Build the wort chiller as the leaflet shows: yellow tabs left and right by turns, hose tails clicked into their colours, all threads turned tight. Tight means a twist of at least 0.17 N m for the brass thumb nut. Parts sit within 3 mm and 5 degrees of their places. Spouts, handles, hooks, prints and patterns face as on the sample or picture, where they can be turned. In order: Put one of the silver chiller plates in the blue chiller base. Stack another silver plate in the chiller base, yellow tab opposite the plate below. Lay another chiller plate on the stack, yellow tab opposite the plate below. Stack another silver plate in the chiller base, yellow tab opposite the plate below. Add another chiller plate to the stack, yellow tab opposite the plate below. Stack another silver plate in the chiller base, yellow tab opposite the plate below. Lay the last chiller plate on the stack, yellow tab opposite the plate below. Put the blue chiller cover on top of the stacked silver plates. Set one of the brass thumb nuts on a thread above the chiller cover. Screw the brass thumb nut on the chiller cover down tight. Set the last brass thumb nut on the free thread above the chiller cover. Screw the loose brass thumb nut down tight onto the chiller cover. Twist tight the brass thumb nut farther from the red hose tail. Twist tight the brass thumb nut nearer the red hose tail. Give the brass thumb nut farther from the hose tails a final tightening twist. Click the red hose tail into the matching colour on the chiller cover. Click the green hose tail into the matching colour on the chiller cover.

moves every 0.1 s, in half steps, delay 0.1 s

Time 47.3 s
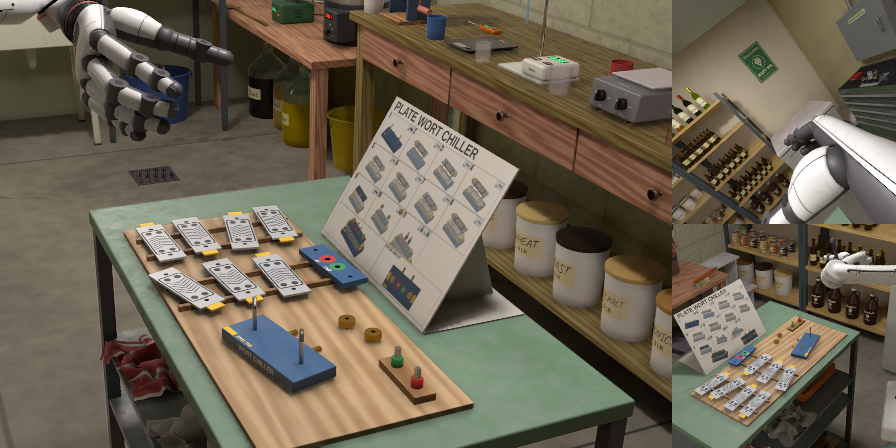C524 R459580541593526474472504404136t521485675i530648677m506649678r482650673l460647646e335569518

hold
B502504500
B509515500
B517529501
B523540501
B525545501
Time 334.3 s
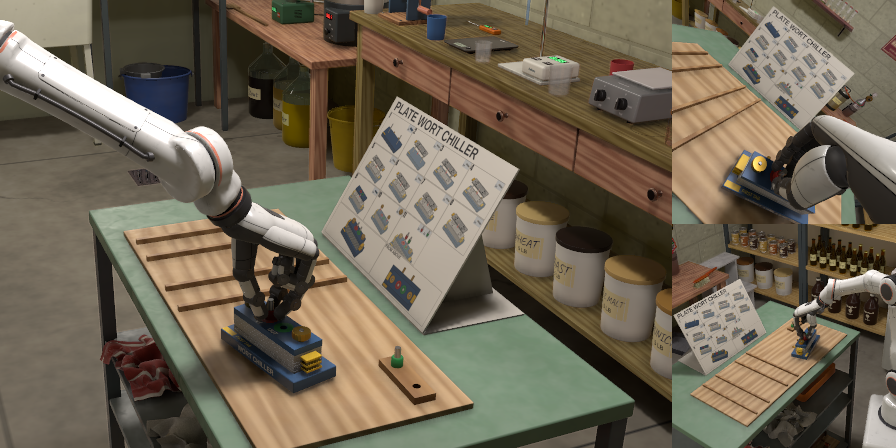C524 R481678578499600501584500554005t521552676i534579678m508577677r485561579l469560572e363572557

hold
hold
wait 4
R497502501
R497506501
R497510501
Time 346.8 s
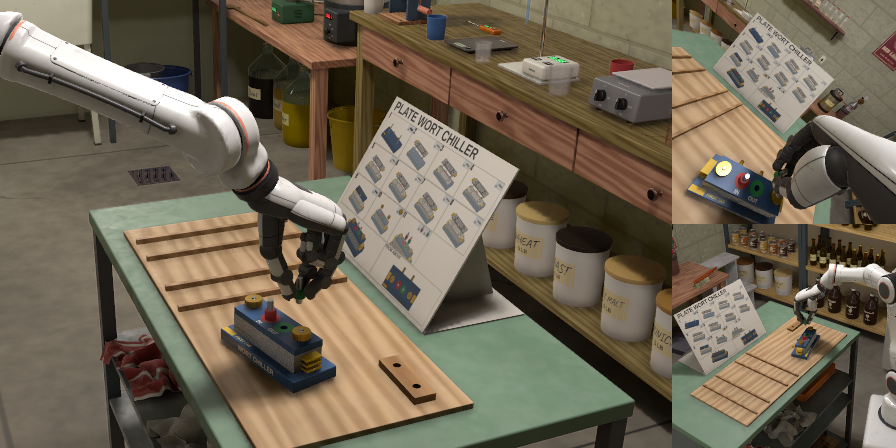C524 R487667571501600499584499554006t521553676i534581678m508581677r486561579l469559572e364572555

R487534500501498503500
R495524502501498503500
R498512499
hold
hold
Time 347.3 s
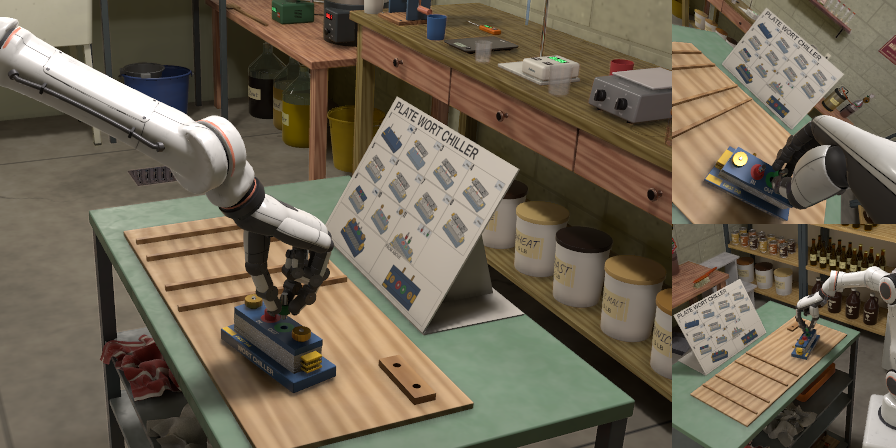C524 R486673571500600500583500555006t521553676i534581678m508581677r486561579l469559572e365573555

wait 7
R499500502
hold
hold
hold
R498500499
R499506497
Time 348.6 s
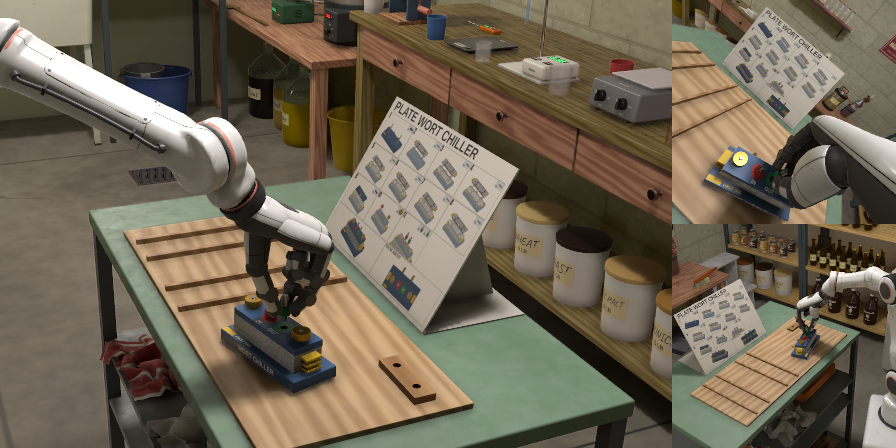C524 R486673572500600500583500555006t521553676i534581678m508581677r486561579l469559572e365573555

R499508497
R498508499
R497506501
R497506501t503532487i496483493
R497506501
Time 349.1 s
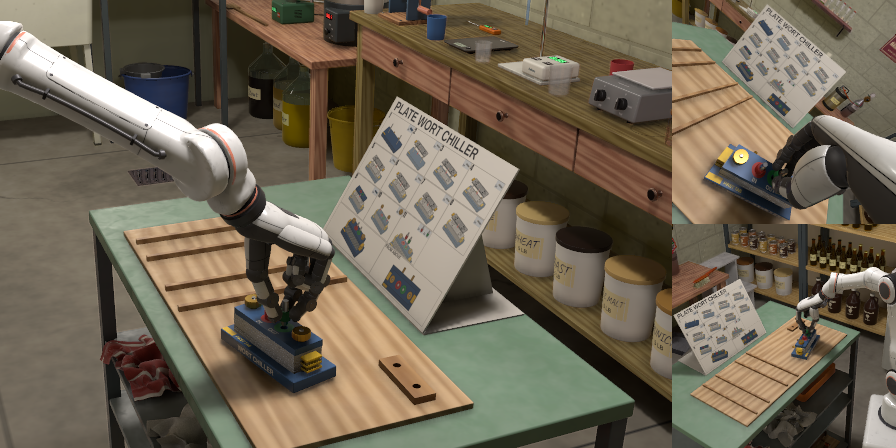C524 R486675571500600500583500555006t521553676i534581678m508581677r486561579l469559572e366573555

R497506501
R498506499
R500506500
R500506500
R498506499
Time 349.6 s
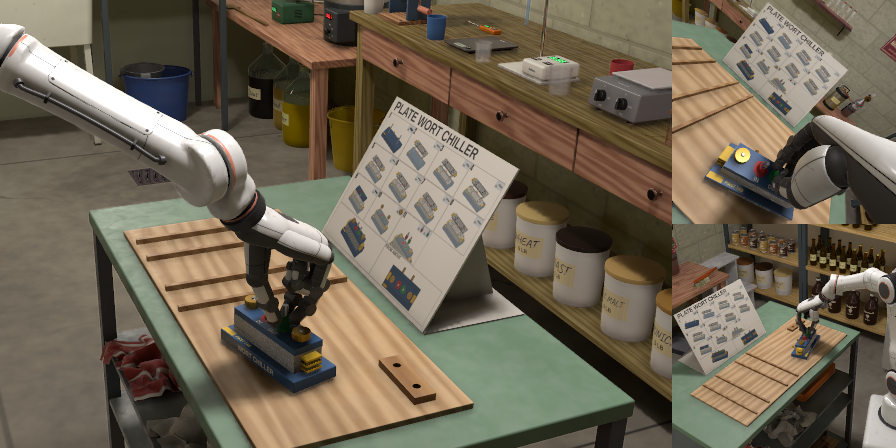C524 R486677572500600500583501555006t521553676i533581678m508581677r486561579l469559572e367574555

R498506499
R498506499
R498506499
R498498499
hold
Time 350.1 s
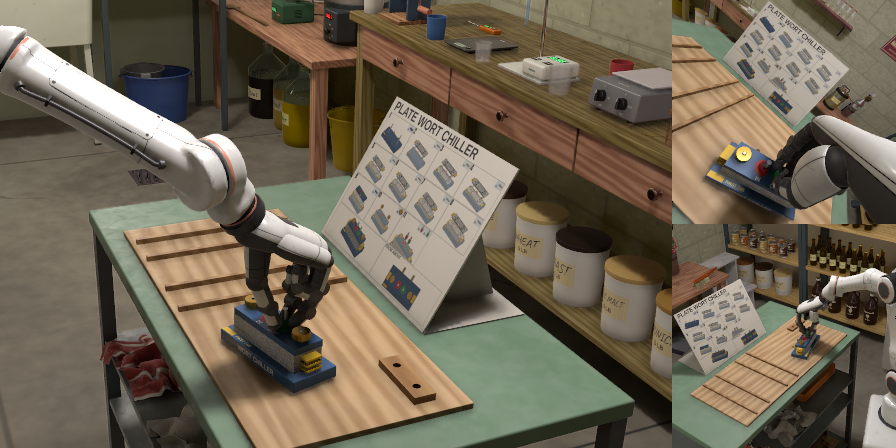C524 R486678571500600500583500555006t521553676i533581678m508581677r486561579l469559572e367574555

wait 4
R498500499
R498504499
R497508501
R497512501
R497514501
R496518500
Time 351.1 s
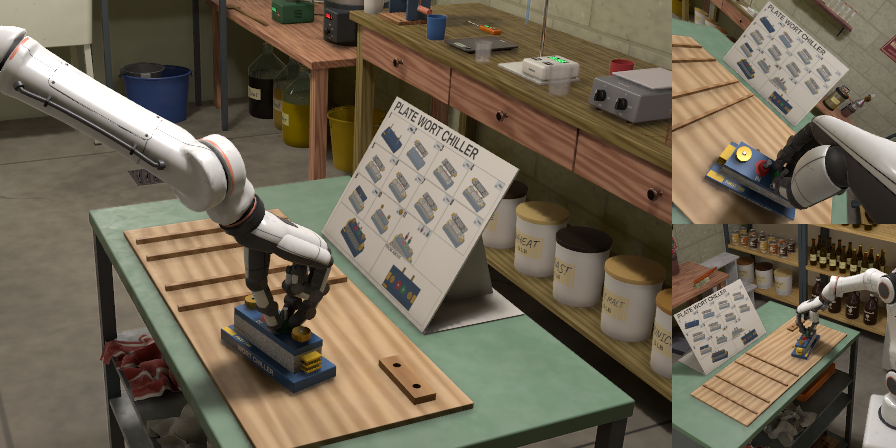C524 R486678572500600500583500555006t521553676i533580678m508580677r486561579l469559572e367574555

R496522500
R496526500
R496528498t505533486i498484494
R496532500
R496538500
R495542502499500502500
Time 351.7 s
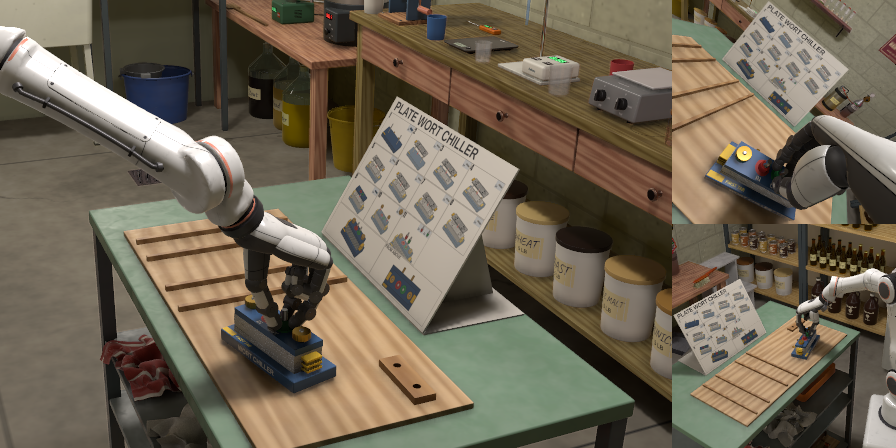C524 R486679571501600500584499555005t521553676i534580677m508580677r486561579l469559572e367574555

R493546501
R493550501
R502502501500500500500
R499502502499500502500
R499502502
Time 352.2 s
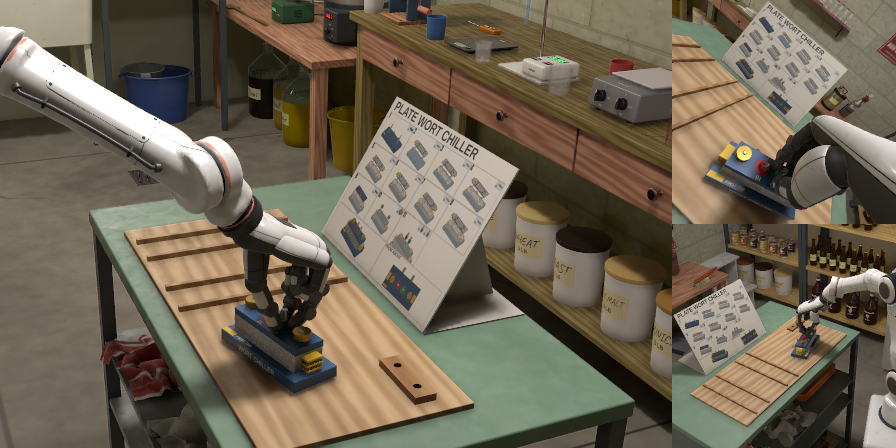C524 R486679571501600500584499555005t521553676i535580678m508580677r486561579l469559572e367574555

hold
hold
hold
R497498501499500502500
R496494500
hold
